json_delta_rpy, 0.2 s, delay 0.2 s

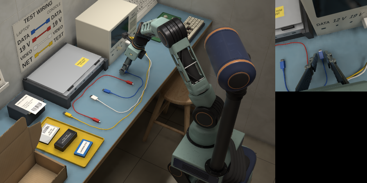R 548 -210 26, 36 2 -93, 6 -100 0, 31. Base. Camera -295 1242 1412, 34 -65 -68, -87 -49 4

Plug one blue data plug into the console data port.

{"arm": {"grip": 0.01}}
